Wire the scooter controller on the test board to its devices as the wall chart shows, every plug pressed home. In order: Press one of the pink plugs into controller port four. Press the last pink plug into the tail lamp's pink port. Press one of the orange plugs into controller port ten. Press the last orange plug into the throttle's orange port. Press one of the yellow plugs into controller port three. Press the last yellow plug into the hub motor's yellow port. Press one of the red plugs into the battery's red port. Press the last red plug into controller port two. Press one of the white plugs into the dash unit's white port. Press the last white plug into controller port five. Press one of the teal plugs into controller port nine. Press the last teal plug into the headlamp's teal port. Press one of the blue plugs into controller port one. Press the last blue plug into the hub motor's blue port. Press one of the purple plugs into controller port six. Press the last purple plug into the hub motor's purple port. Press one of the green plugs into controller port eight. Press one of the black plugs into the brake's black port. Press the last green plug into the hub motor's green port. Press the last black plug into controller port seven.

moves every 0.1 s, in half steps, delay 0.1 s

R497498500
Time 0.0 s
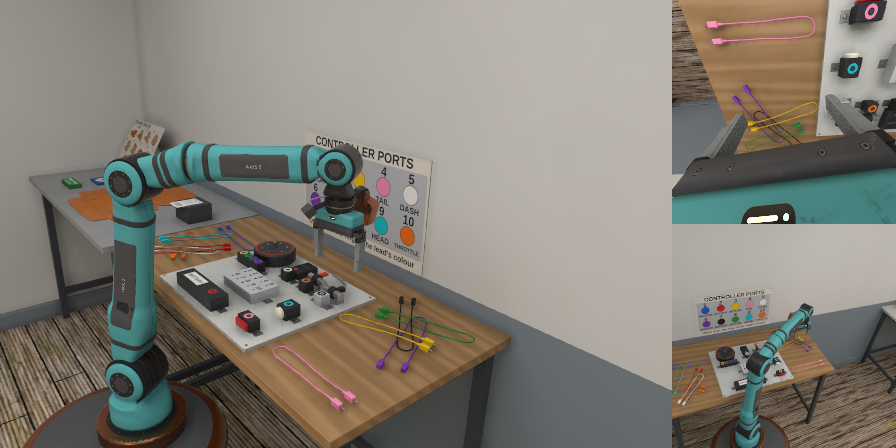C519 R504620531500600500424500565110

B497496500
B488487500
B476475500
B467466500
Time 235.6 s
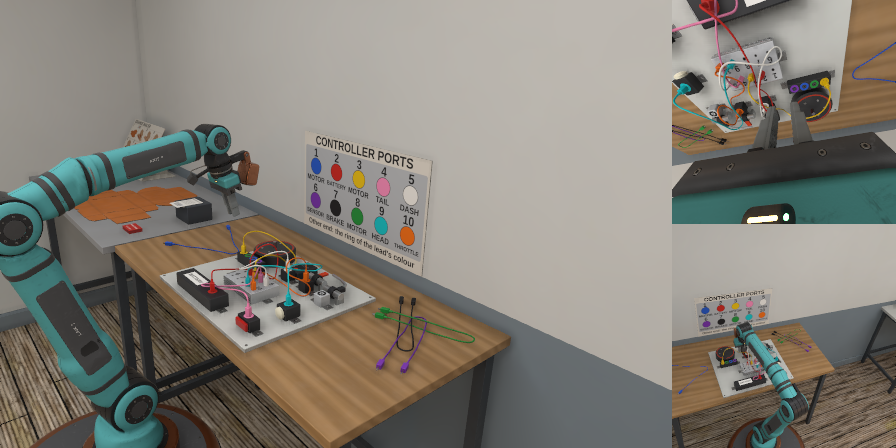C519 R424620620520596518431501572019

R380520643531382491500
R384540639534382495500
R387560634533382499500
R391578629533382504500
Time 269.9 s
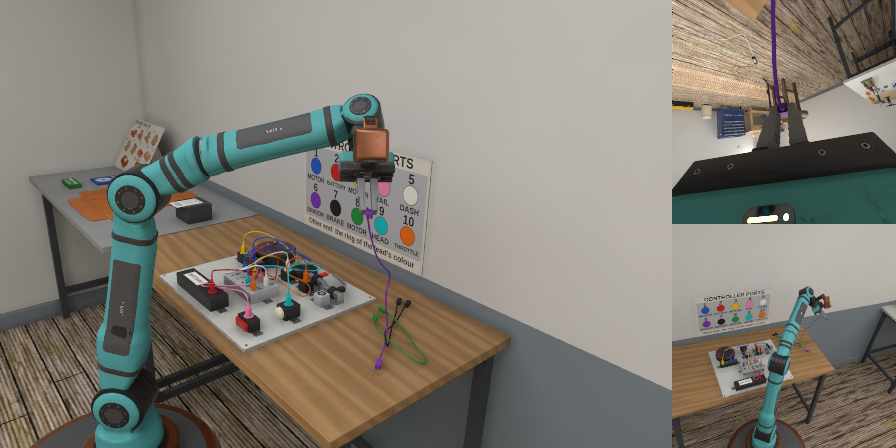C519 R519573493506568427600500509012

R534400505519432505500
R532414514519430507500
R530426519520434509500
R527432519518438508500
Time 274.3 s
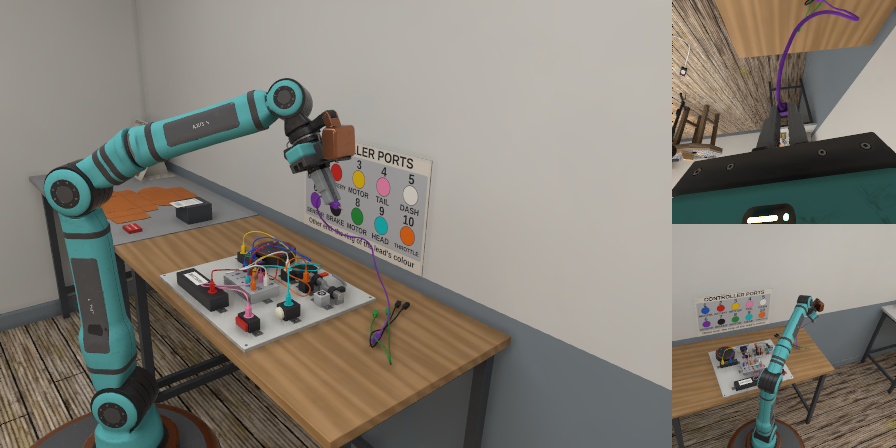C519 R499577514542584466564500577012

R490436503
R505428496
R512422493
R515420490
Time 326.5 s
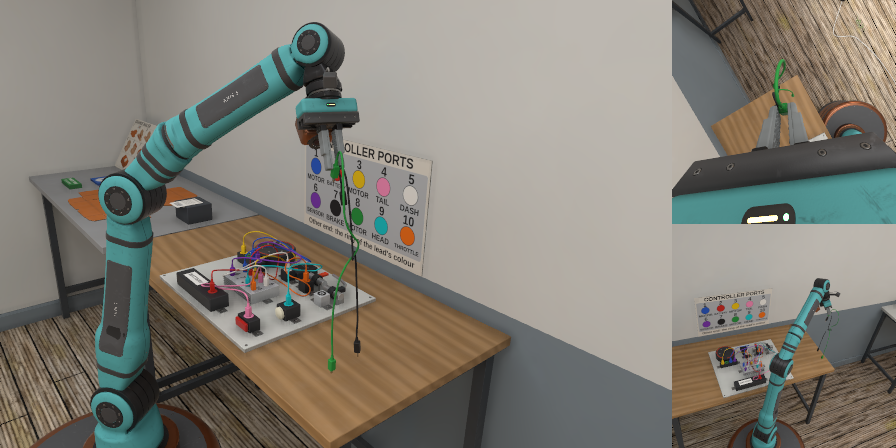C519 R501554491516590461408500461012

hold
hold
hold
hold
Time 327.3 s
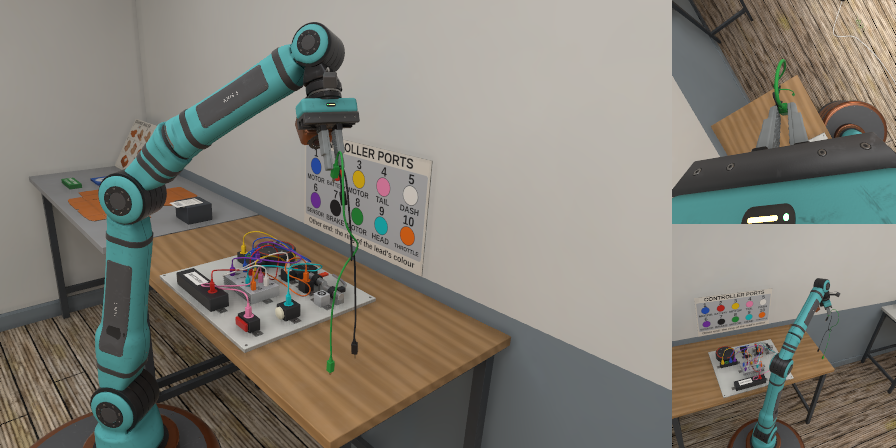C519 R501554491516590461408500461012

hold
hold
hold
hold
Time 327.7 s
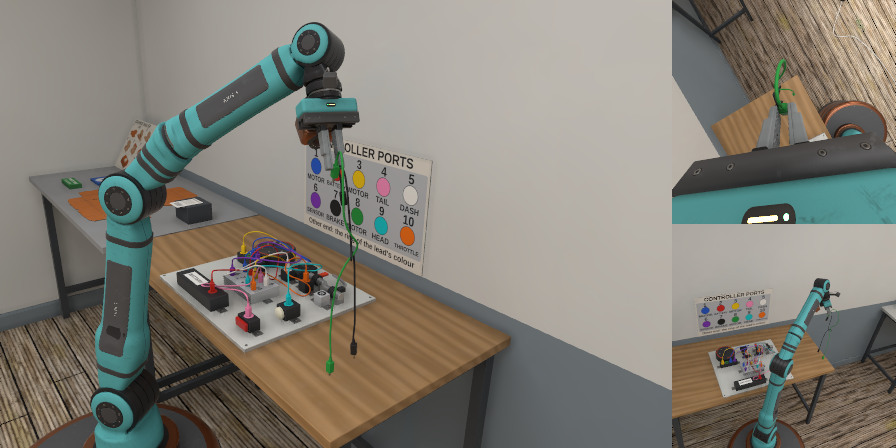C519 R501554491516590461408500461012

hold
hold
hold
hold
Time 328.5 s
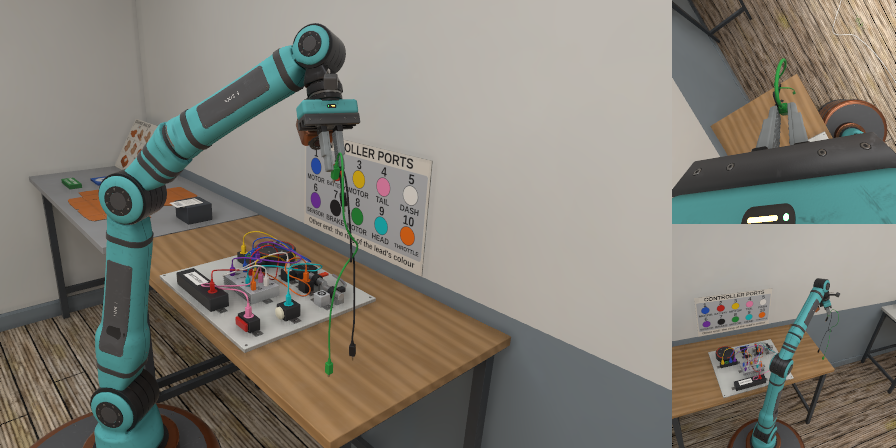C519 R501556493515591462407500463012

R511574554525522508500
R519592565531526509500
R528604571535530510500
R537610572538532507500
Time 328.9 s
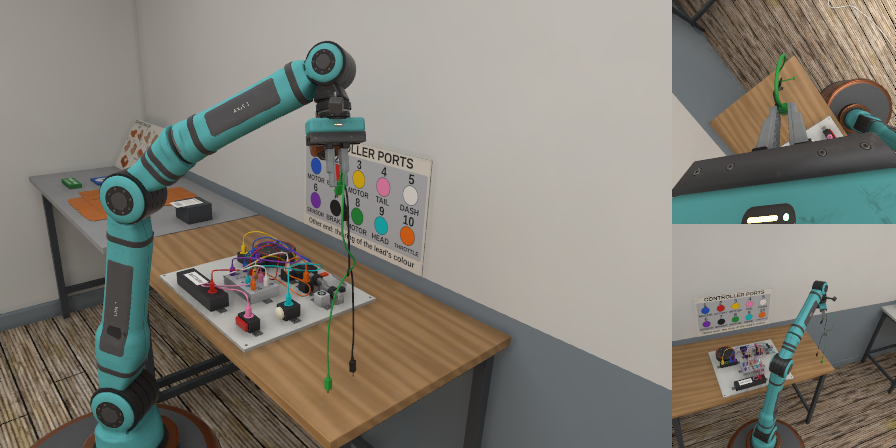C519 R504566500508595471404500473012

R545612572538532506500
R550610570538532504500
R555608570540532503500
R557608570540534501500
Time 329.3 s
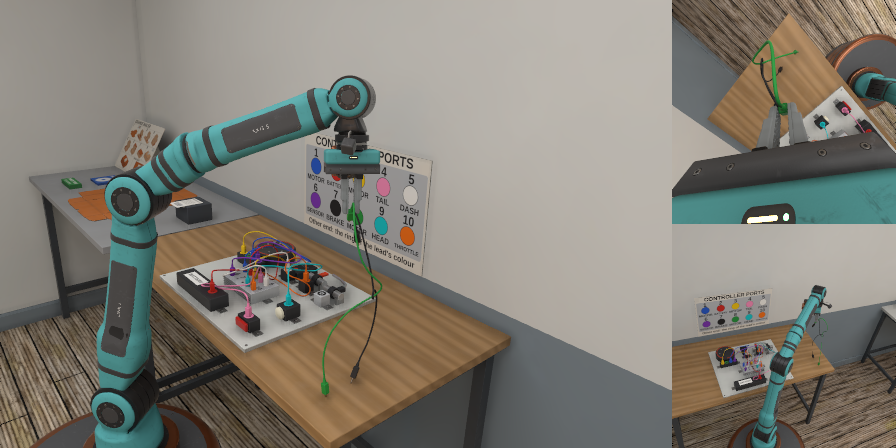C519 R512586512501600491400500491012

R562606570540534500500
R563606571540534498500
R566604570540532496500
R567604569540532494500
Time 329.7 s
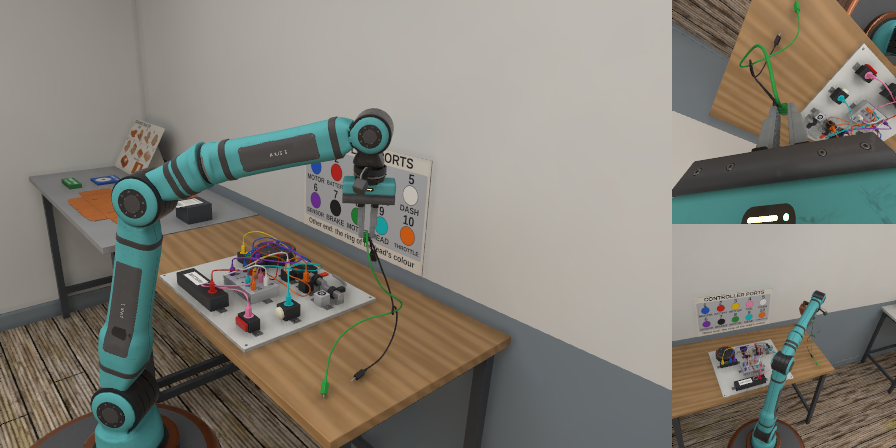C519 R522602523500599512400499509012

R568602568540534493500
R569602570539534489500
R571602569536534488500
R570602569536534486500
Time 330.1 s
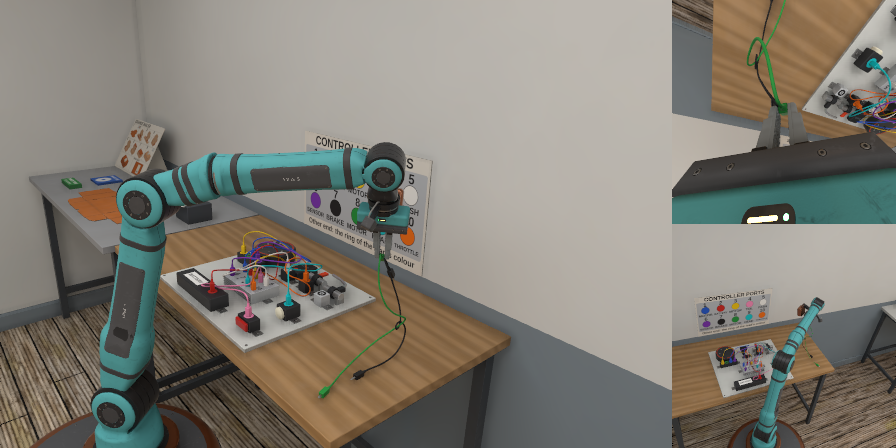C519 R531616532506596528403499523012

R569604567538534486500
R568606563537534484500
R566608559536534483500
R566610557536534481500
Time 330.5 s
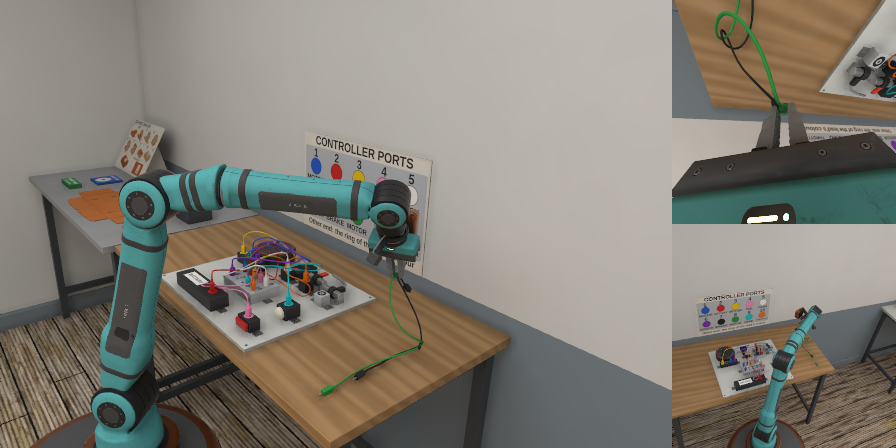C519 R543635543520587545409499541012

R565610556534534478500
R565610552531534477500
R561608551528534477500
R555604548527530479500
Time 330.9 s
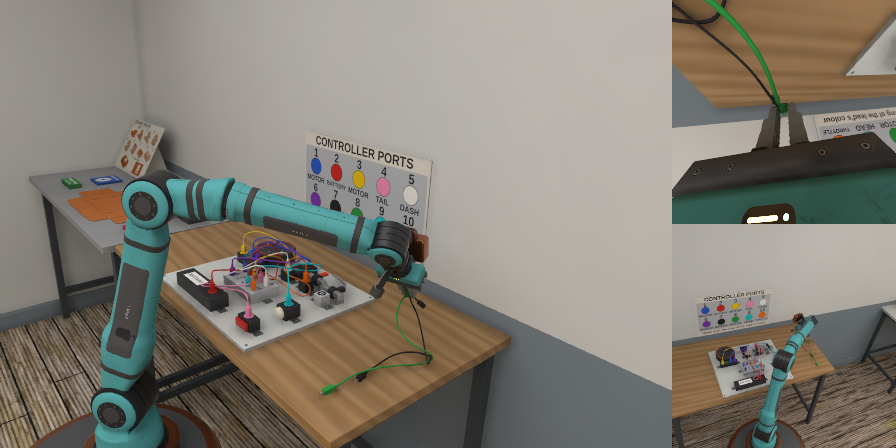C519 R552650551534577554416499554012

R550598541522526483500
R540588535517520485500
R531574527510514490500
R521560522
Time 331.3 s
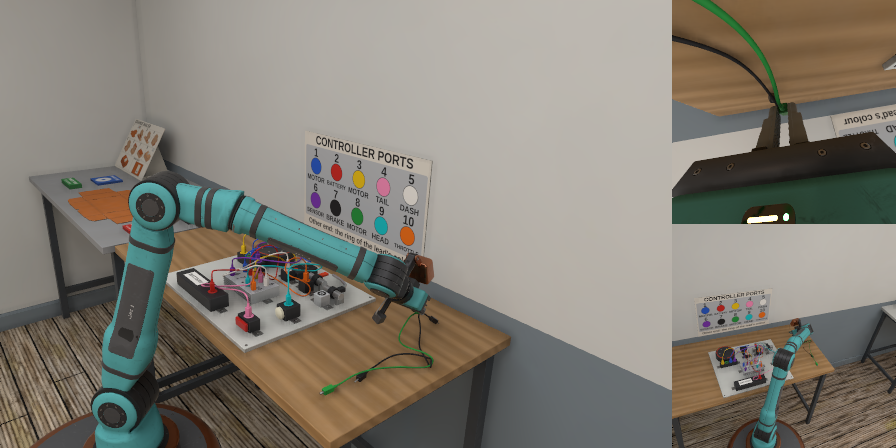C519 R560665557547567557424499565012

R513544515
R508534509
R505522506
R503514503
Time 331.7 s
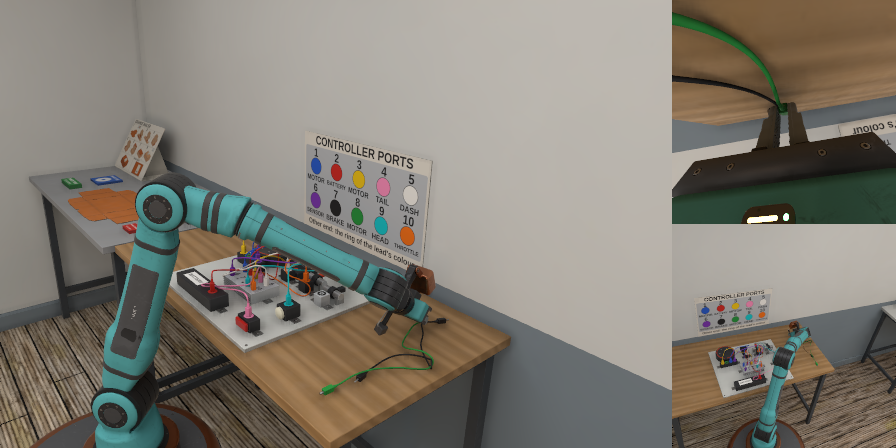C519 R562672560550566557425500566012

hold
hold
hold
hold
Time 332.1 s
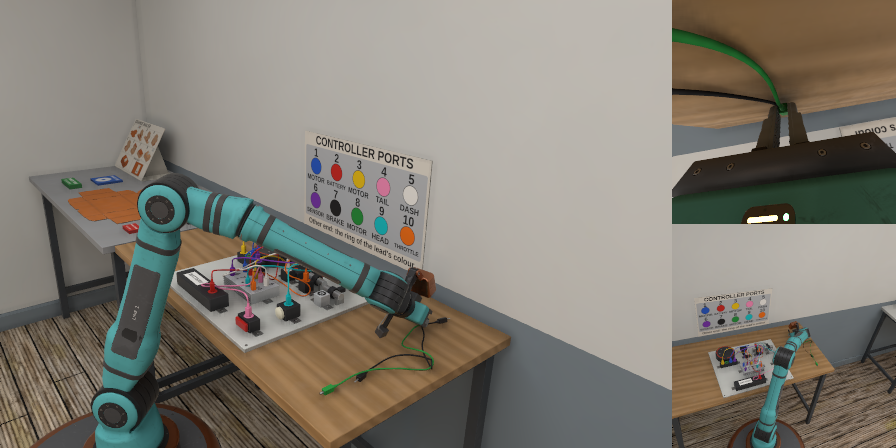C519 R562674560550566557425500566012

hold
hold
R497496500500500500522
hold
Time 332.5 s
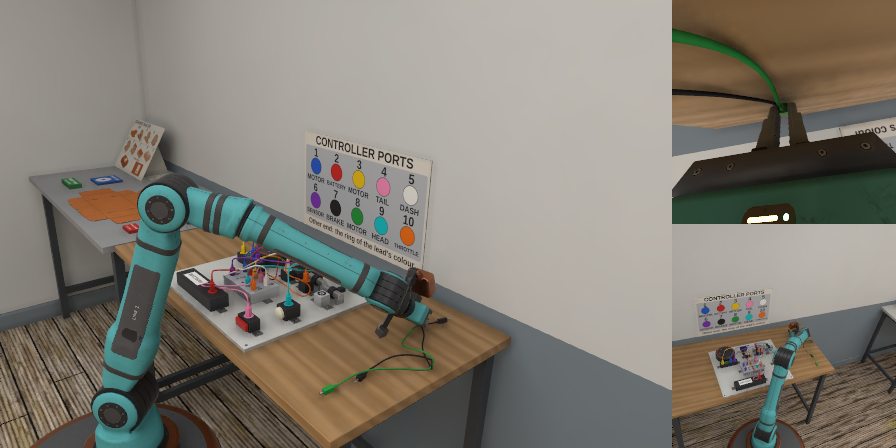C519 R562674560550566557425500566025

hold
hold
hold
R495494497
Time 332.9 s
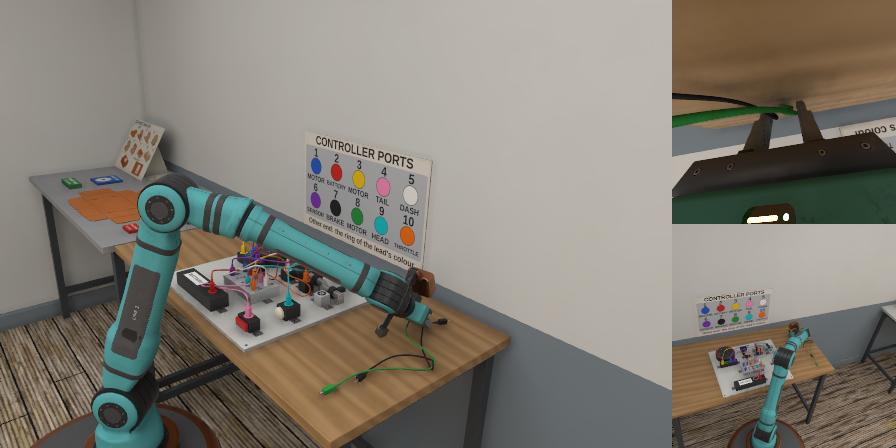C519 R562674560550566557425500566034

R491488492
R483478483
R476468476
R471462470
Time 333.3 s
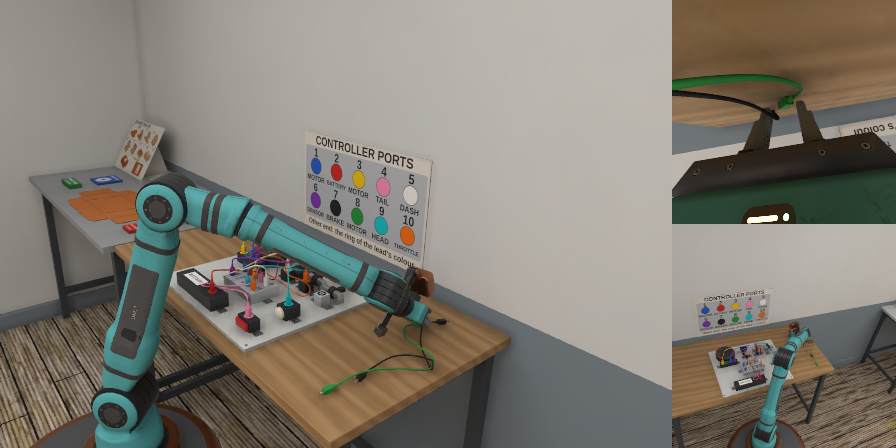C519 R561672559550566557425500566034

R469460468
R473464473
R479472479
R485482486
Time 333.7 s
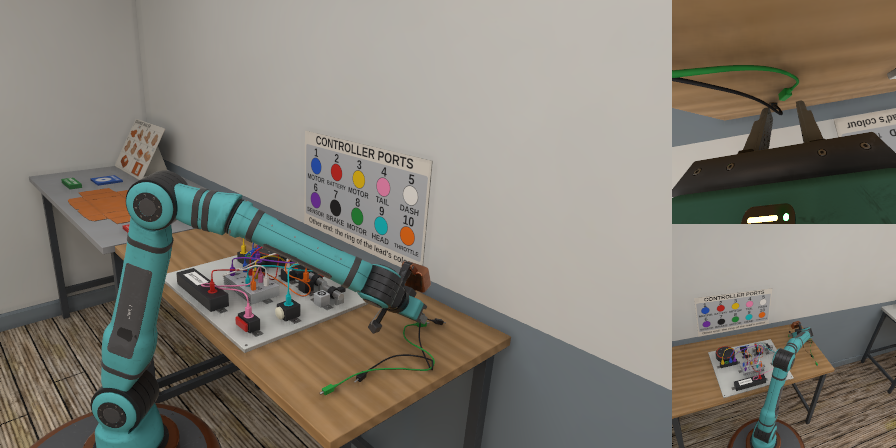C519 R557667554550566557425500566034

hold
hold
hold
hold
R497488500500500500485
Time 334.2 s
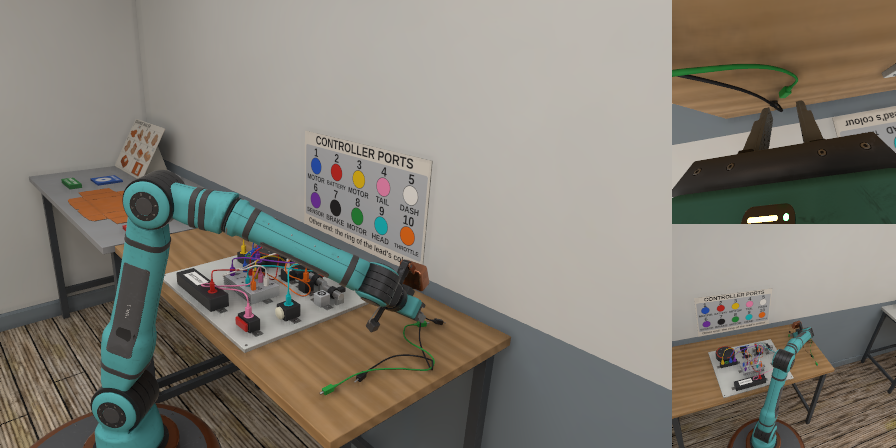C519 R556666553550566557425500566034

R496476495
R488458484498500501500
R479440468495500504500
R463424440492500507500
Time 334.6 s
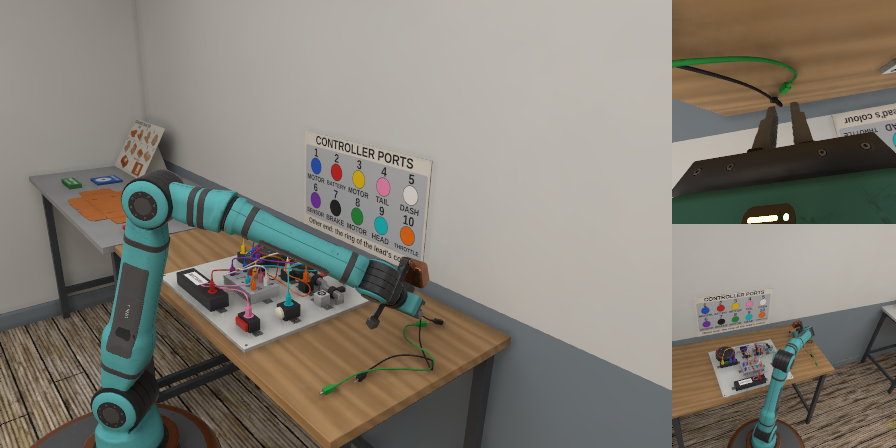C519 R555662551549566556425500566019

R447414413488500511500
R432414387486500512500
R423412370483498515500
R415414359483498515500
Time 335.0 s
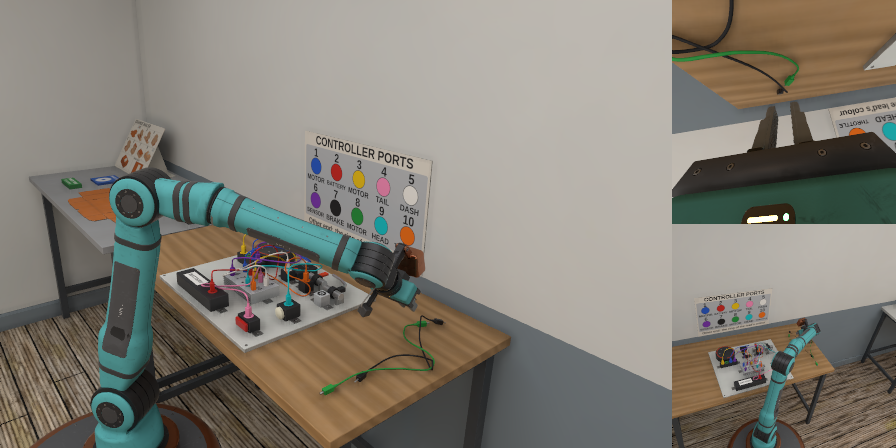C519 R548651539546571553425500566019

R415414354482498516500
R412414351482498516500
R413414353482500516500
R417422358483500514500
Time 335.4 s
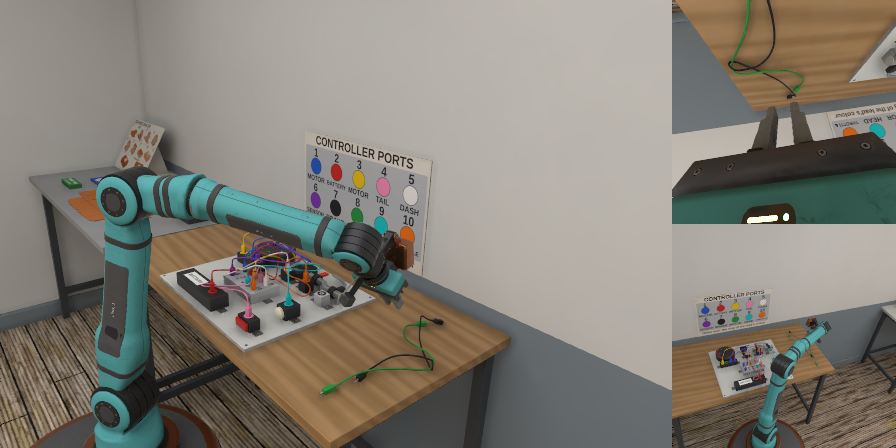C519 R534636515539580546424500565019

R423434371483500514500
R440458396486498512500
R457482426489498509500
R478510459492498507500
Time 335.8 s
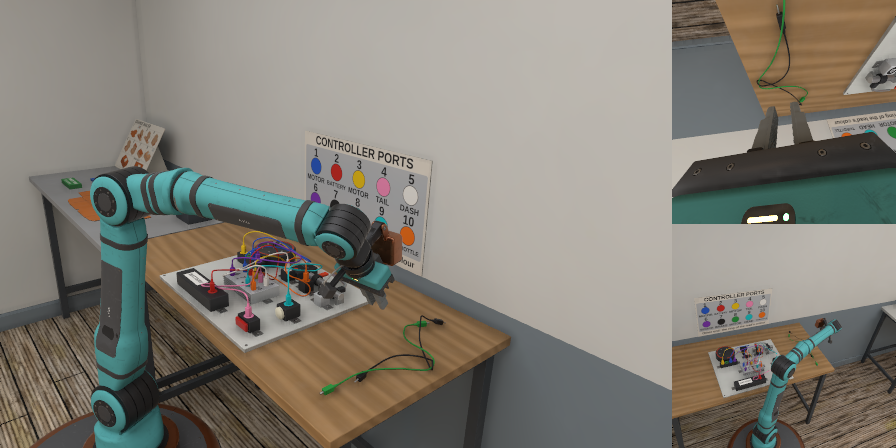C519 R525629499535585540424500565019

R493526482
R500530500
R504526505
hold
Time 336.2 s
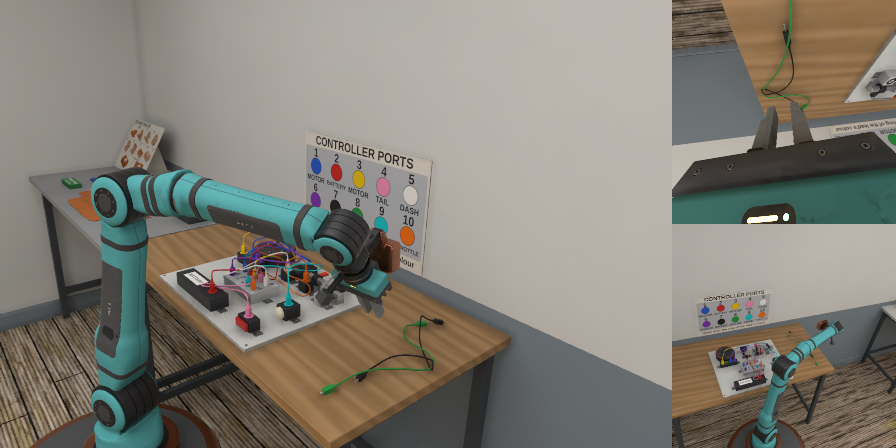C519 R524633496532586538424500565019

hold
hold
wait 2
R494504502500504500500
R490510503500508500500
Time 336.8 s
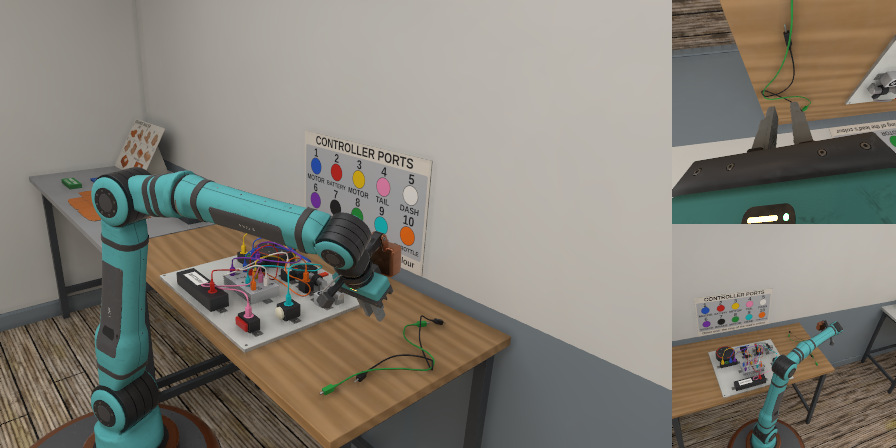C519 R525634496532587538424500565019

R485516505502520499500
R485520505502536496500
R486520505503558494500
R489520503504576493500
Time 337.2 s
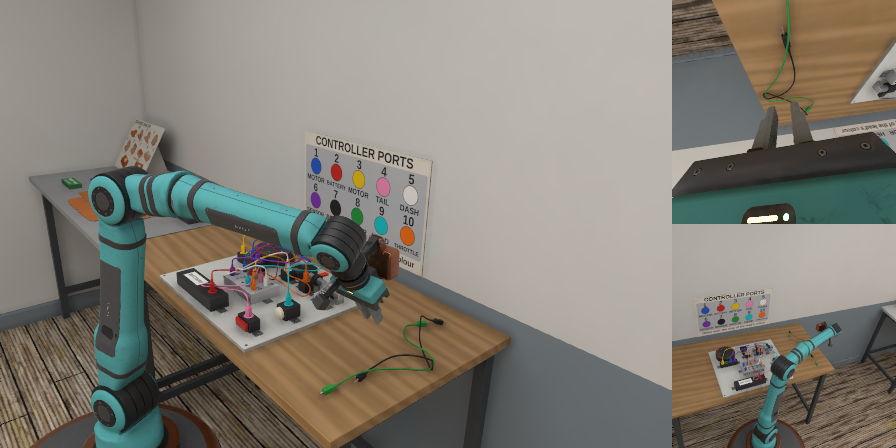C519 R523636497535586536429500571019

R492516501505590491500
R491514499504596491500
R494510499501596489500
R494508500500590489500
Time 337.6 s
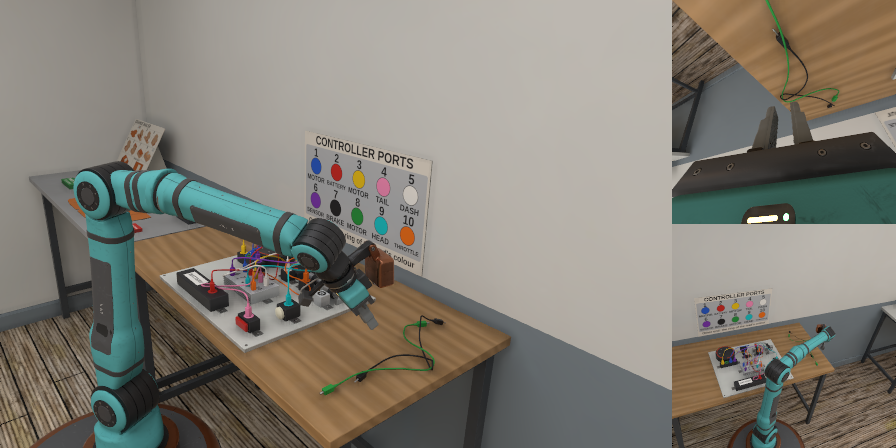C519 R522640497550584520464499593019

R494506499499584489500
R494506497499578490500
R494506498498572490500
R494504499497570490500
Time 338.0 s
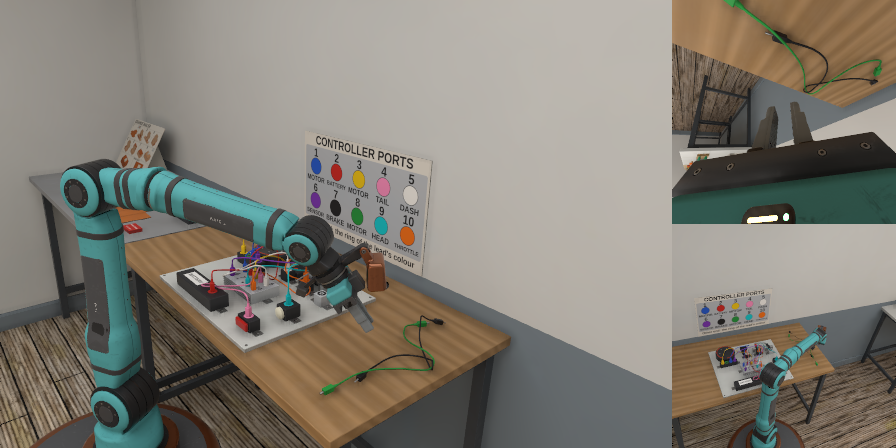C519 R522642497557582495509500600019

R494504499497570493500
R494506500496570493500
R495506498495574493500
R495506498495578494500
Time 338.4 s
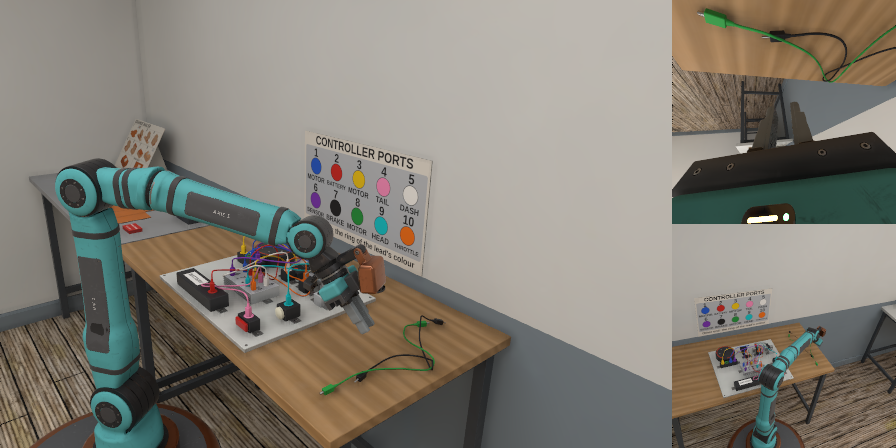C519 R521643496554580473544500590019

R493508497493588493500
R492508499492596493500
R490510498490606493500
R488510498489614494500
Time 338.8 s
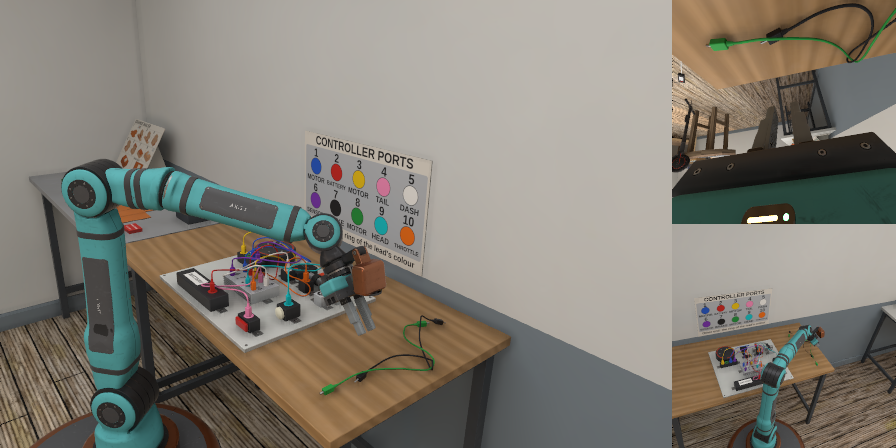C519 R520645496537577448581500558019

R487512499486620496500
R487512501486624498500
R485514502485626502500
R486514505486624505500
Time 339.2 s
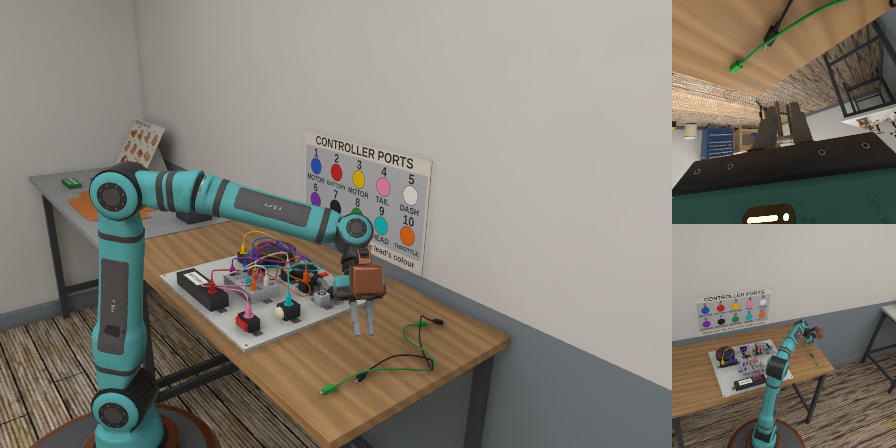C519 R519647496506573432600499509019

R484516505488622507500
R485520506490614509500
R483526507492598508500
R484532508495578508500
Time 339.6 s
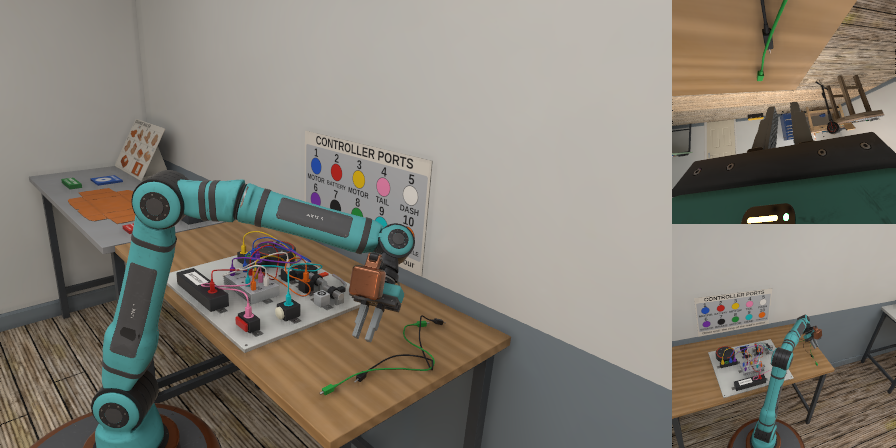C519 R517650496463569437586499448019

R483538508498552507500
R484540507500532506500
R488538505500516503500
R489532504
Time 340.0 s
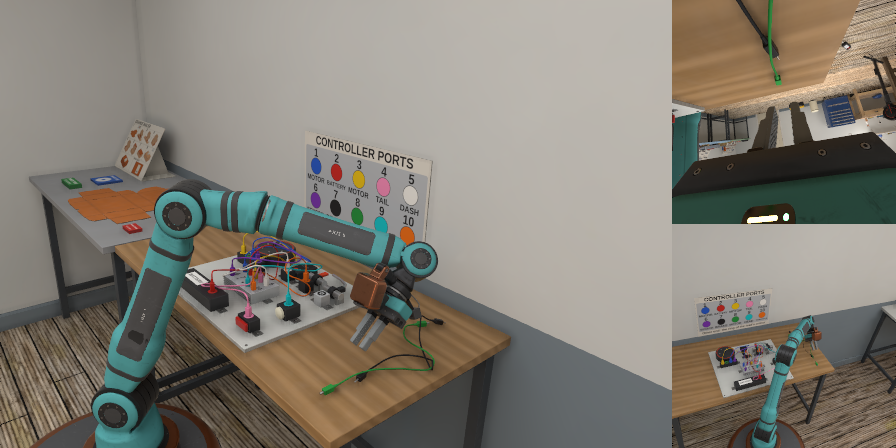C519 R516655498442566452564499423019

R492522501
R494516501
hold
hold
